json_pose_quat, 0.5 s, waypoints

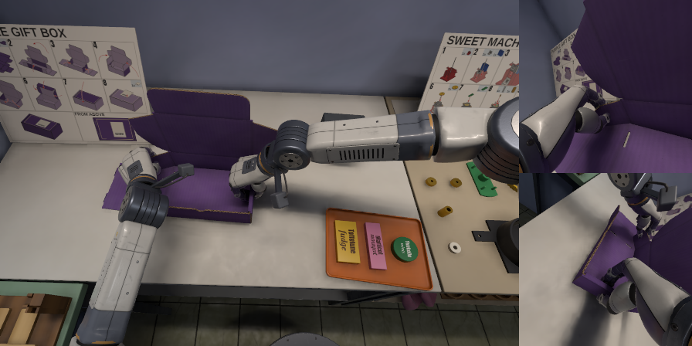R 580 38 38, -5 -12 -99, 41 90 -13, 3, tips 15 34 124, 23 52 123, 7 53 122, -10 44 55, -22 41 51. L 734 248 43, 45 -13 -88, -86 -33 -38, 0, tips 15 -51 121, 23 -61 124, 6 -66 124, -10 -43 56, -22 -42 51. Camera 314 118 631, 47 -18 -87, -31 -95 3
{"right": {"position": [0.580, 0.038, 0.038], "rotation": [0.011, -0.213, -0.975, 0.062], "gripper": 0.003, "thumb": [0.015, 0.034, 0.124], "index": [0.023, 0.052, 0.123], "middle": [0.007, 0.053, 0.122], "ring": [-0.010, 0.044, 0.055], "little": [-0.022, 0.041, 0.051]}, "left": {"position": [0.734, 0.248, 0.043], "rotation": [0.080, -0.785, 0.571, -0.227], "gripper": 0.000, "thumb": [0.015, -0.051, 0.121], "index": [0.023, -0.061, 0.124], "middle": [0.006, -0.066, 0.124], "ring": [-0.010, -0.043, 0.056], "little": [-0.022, -0.042, 0.051]}}

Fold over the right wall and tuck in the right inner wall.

{"right": {"position": [0.580, 0.037, 0.015], "rotation": [0.022, -0.212, -0.972, 0.098], "gripper": 0.000, "thumb": [0.017, 0.052, 0.118], "index": [0.022, 0.050, 0.123], "middle": [0.005, 0.050, 0.122], "ring": [-0.010, 0.043, 0.056], "little": [-0.022, 0.041, 0.052]}, "left": {"position": [0.736, 0.249, 0.035], "rotation": [0.077, -0.787, 0.571, -0.223], "thumb": [0.020, -0.068, 0.112], "index": [0.020, -0.044, 0.117], "middle": [0.005, -0.053, 0.119], "ring": [-0.011, -0.042, 0.056], "little": [-0.021, -0.041, 0.052]}}
